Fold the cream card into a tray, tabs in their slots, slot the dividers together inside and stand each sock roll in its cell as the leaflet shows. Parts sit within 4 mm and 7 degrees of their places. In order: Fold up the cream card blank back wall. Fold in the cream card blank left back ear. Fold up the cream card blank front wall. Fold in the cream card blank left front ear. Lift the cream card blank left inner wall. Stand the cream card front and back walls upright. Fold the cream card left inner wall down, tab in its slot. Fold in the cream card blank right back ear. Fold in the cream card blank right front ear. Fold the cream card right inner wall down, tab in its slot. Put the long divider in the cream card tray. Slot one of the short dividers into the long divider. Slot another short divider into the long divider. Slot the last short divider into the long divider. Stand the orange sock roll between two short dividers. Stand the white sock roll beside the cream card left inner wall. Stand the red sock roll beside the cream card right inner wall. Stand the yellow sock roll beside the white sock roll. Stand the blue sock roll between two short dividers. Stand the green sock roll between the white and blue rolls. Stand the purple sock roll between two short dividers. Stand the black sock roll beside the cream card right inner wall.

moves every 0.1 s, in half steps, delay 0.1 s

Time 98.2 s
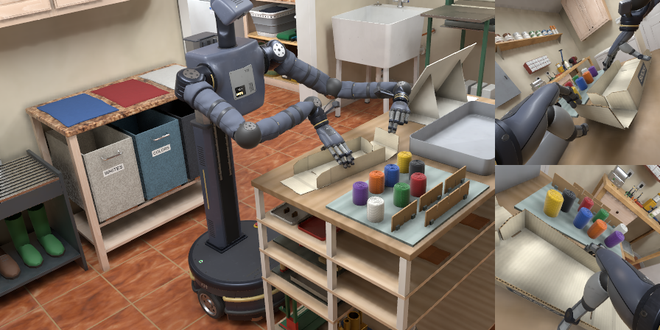C527 R569732704506600506554502416096t515467609i521627610m504626611r487625610l471619591e488687673 L629725740473583451515554583041t515481624i523425625m506425625r490460566l479461560e582705822

hold
Li501501500
L500490500
L502472500e507486509
L508454505498502498500
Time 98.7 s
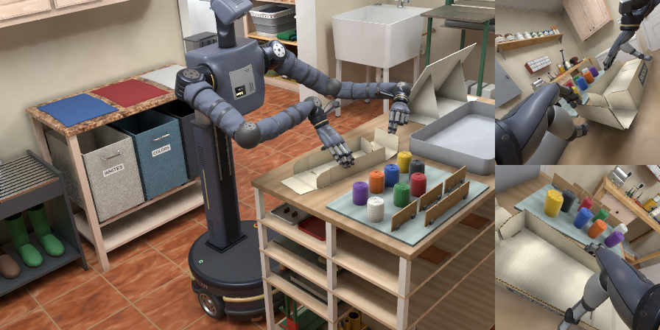C527 R569732704506600506554502416096t515467609i521627610m504626612r488625610l471619591e488687673 L629725740473583451514554583041t515481624i524425625m506425625r490460566l479461560e582705822

L517446509
L525456514i499500500
L531472519
L523488516
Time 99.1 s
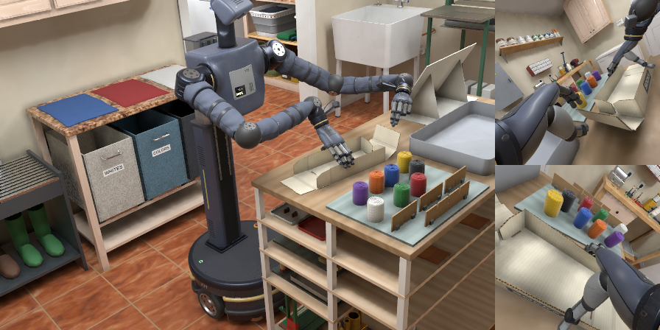C527 R569732704506600506554502416096t515467609i521627610m504626612r488625610l471619591e488687673 L632715742473583450516555582041t515481624i524426625m506425625r490460566l479461560e585700822

L511496507
hold
Rt499503501r500496502
hold
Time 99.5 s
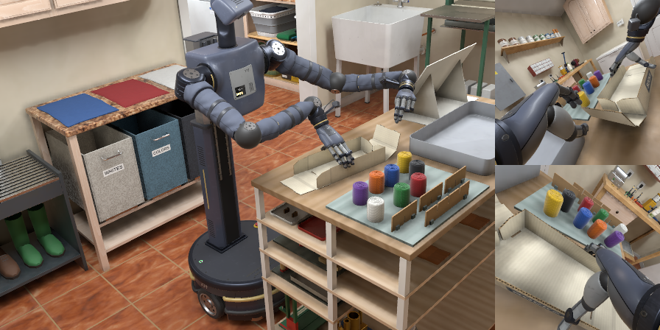C527 R569732704506600506554502416096t515467609i521627610m504626612r488625610l471619591e488687673 L636713744473583450516555582041t515481624i523426625m506425625r490460566l479461560e587698821

L498508500500494502500
L496518500500484506500
Rr501497502 L494526500501474512500
Rt500504503 L494532500501468514500
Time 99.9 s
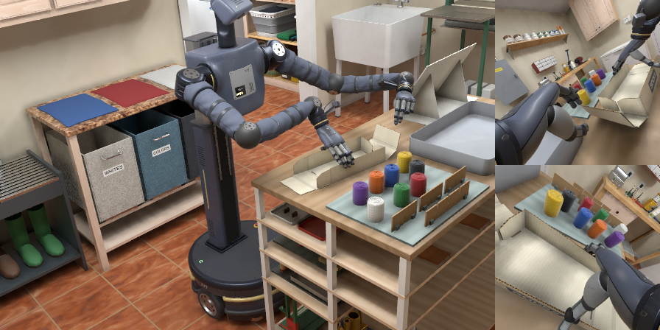C527 R569732704506600506554502416096t515466608i521627610m504626612r487624610l471619591e488687673 L635716743475582448508555583041t515481624i523426625m506425625r490460566l479461560e585700823

L494538498499466514500
L492538497499464516500
Rr500496502 L492538497499464516500
L492538497499464516500
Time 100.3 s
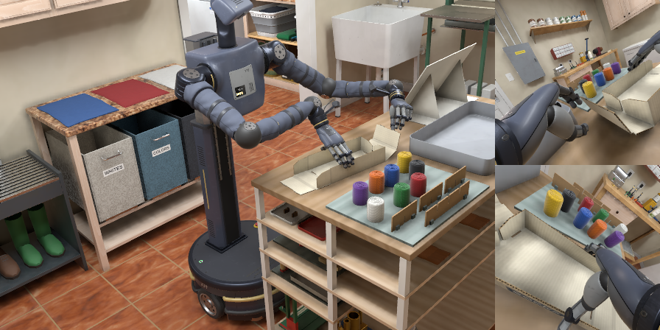C527 R569732704506600506554502416096t515467609i521627610m504626612r488625610l471619591e488687673 L634723743479579443480554582041t515481624i523426625m506425625r490460566l479461560e577707831

L492538497499464516500e463518535
L492538497499466514500
L490532495499470512500
L487524491499474510500
